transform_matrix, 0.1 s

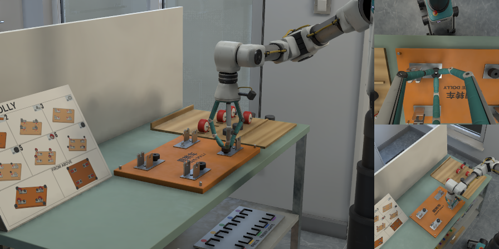R 461 -138 52, 0 1 -100, 70 72 1, 16, tips 0 -14 199, 12 5 199, -14 7 199. Base. Camera 143 1662 636, 23 -93 -27, -97 -24 0
matrix: -0.718 0.696 0.001 0.461 0.696 0.718 0.009 -0.138 0.006 0.008 -1.000 0.052; gripper: 0.016; thumb: 0.000 -0.014 0.199; index: 0.012 0.005 0.199; middle: -0.014 0.007 0.199
base: 0.000 0.000 0.000

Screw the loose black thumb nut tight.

matrix: -0.332 0.943 0.005 0.461 0.943 0.332 0.000 -0.139 -0.001 0.004 -1.000 0.053; gripper: 0.030; thumb: 0.000 -0.022 0.199; index: 0.019 0.016 0.202; middle: -0.018 0.011 0.199
